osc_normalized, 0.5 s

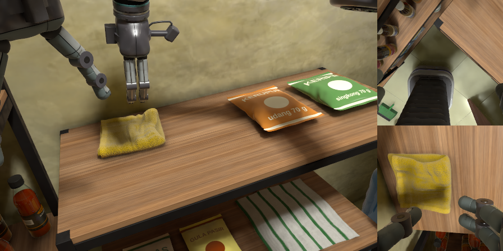R 665 -314 1018, 26 -7 -96, -71 67 -24, 42, tips 0 -30 146, 12 29 146, -12 29 146. L 558 -73 1103, 0 0 -100, 0 -100 0, 126, tips 0 75 145, 12 -74 147, -12 -74 147. Camera 270 80 1244, 48 -71 -51, -85 -52 -9

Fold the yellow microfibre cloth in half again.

[0.052, -0.116, -0.026, 0.118, 0.003, -0.452, 0.30, 0.000, 0.000, 0.000, 0.000, 0.000, 0.000, 0.000, 0.000, 0.000, 0.000, 0.000, 0.000, 0.000, 0.000, 0.000, -1.00, 0.000, 0.000, 0.000, 0.000, 0.000, 0.000, 0.000, 0.000, 0.000]
